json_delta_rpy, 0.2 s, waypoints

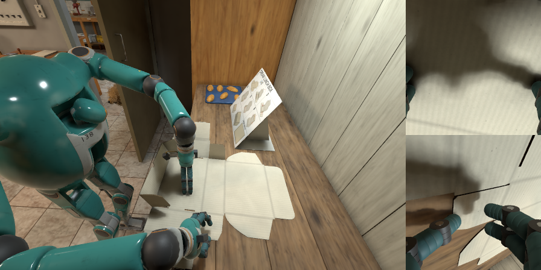R 608 -262 28, 35 53 -77, -21 85 48, 25, tips 0 -22 146, 12 20 147, -12 20 146. L 509 -49 16, 0 0 -100, -20 98 0, 126, tips 0 76 145, 12 -74 147, -12 -74 146. Base. Camera 614 -509 599, -8 78 -62, 99 11 2

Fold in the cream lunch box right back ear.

{"right": {"position": {"x": 1.6, "y": 5.2, "z": -1.0}, "rotation": {"roll": 0.4, "pitch": 0.4, "yaw": 0.3}, "thumb": {"thumb_x": 0.0, "thumb_y": 0.5, "thumb_z": 0.2}, "index": {"index_x": 0.0, "index_y": -0.1, "index_z": 0.1}, "middle": {"middle_x": 0.0, "middle_y": 0.0, "middle_z": 0.7}}, "left": {"position": {"x": -0.3, "y": -0.2, "z": -12.6}, "rotation": {"roll": 0.4, "pitch": 0.5, "yaw": 0.0}, "grip": 0.94, "thumb": {"thumb_x": 0.0, "thumb_y": -11.6, "thumb_z": 4.3}, "index": {"index_x": 0.0, "index_y": 4.9, "index_z": 2.0}, "middle": {"middle_x": 0.0, "middle_y": 6.0, "middle_z": 3.0}}, "base": {"forward": 0.0, "left": 0.1, "turn_left": 0.0}}
